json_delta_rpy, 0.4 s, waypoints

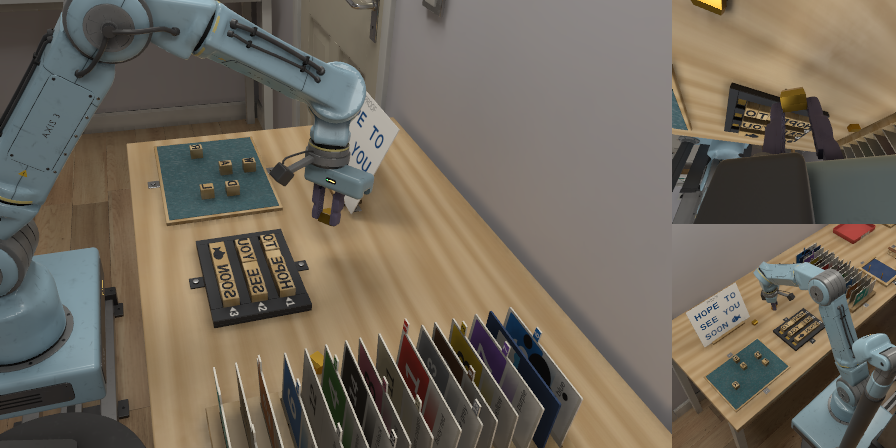R 555 -44 72, -12 -10 -99, 62 -78 1, 23. Camera 302 -829 632, 27 77 -58, 95 -30 5

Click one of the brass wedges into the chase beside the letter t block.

{"arm": {"position": {"x": -58.8, "y": 29.4, "z": -5.3}, "rotation": {"roll": -23.5, "pitch": 26.3, "yaw": 26.1}, "grip": 0.21}}
